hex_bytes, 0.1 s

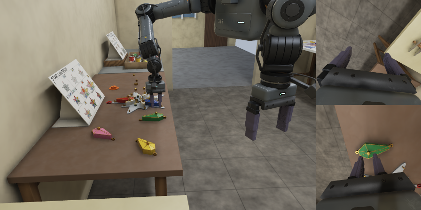R -26 464 1097, 0 100 0, -99 0 -14, 29. L 272 301 521, 0 100 0, -93 0 -36, 94. Base. Camera 545, -1 39 92, 100 4 0

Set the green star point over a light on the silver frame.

800800800800800800B24800800800800800800000800800800
